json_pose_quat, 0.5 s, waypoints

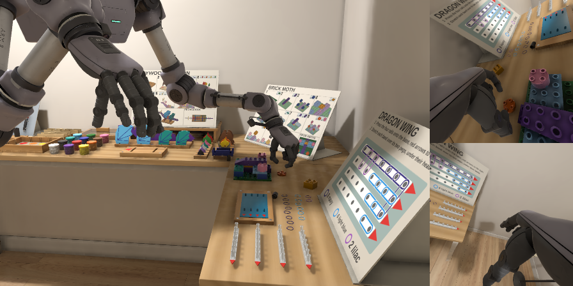R 451 -330 308, 0 0 -100, 100 0 0, 96, tips 15 -12 123, 26 105 124, 5 106 125, -16 106 122, -40 102 103. L 485 397 33, -1 1 -100, -90 43 1, 25, tips 16 -19 109, 23 -74 110, 5 -43 75, -11 -40 66, -27 -38 59. Base. Camera 839 -745 414, -46 85 -25, 88 48 -1
{"right": {"position": [0.451, -0.330, 0.308], "rotation": [0.002, 0.707, 0.707, 0.001], "gripper": 0.096, "thumb": [0.015, -0.012, 0.123], "index": [0.026, 0.105, 0.124], "middle": [0.005, 0.106, 0.125], "ring": [-0.016, 0.106, 0.122], "little": [-0.040, 0.102, 0.103]}, "left": {"position": [0.485, 0.397, 0.033], "rotation": [0.000, 0.536, -0.844, -0.005], "gripper": 0.025, "thumb": [0.016, -0.019, 0.109], "index": [0.023, -0.074, 0.110], "middle": [0.005, -0.043, 0.075], "ring": [-0.011, -0.040, 0.066], "little": [-0.027, -0.038, 0.059]}, "base": [0.000, 0.000, 0.000]}

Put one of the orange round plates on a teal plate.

{"left": {"position": [0.484, 0.398, -0.006], "rotation": [0.002, 0.532, -0.847, -0.002], "middle": [0.005, -0.043, 0.074]}}
